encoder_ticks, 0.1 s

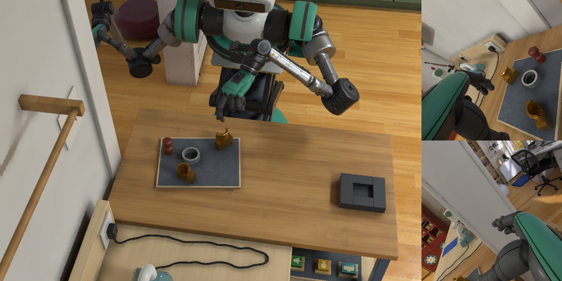R joints 28 36 58 132 78 -88 70, 444 -388 266, 60 76 -25, 79 -61 3, 96, tips 15 -12 123, 21 106 124, 4 106 125, -13 107 122, -28 104 102. L joints 92 33 -47 125 53 -96 33, 515 34 173, 29 5 -96, -79 58 -20, 77, tips 15 -1 124, 24 -93 126, 6 -93 125, -10 -40 66, -21 -39 60. Torso joints 108. Base. Camera 1692 277 1434, -63 -17 -76, -23 97 -3
2366,2452,2705,3555,2936,1041,2845,96,15,-12,123,21,106,124,4,106,125,-13,107,122,-28,104,102,3091,2425,1511,3475,2651,952,2421,77,15,-1,124,24,-93,126,6,-93,125,-10,-40,66,-21,-39,60,108,0,0,2048

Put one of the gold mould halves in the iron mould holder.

2366,2452,2705,3556,2937,1041,2845,96,15,-12,123,21,106,124,4,106,125,-13,107,122,-28,104,102,3113,2395,1443,3458,2628,923,2371,77,15,-1,124,24,-93,125,6,-93,125,-11,-40,66,-21,-39,60,108,0,0,2048
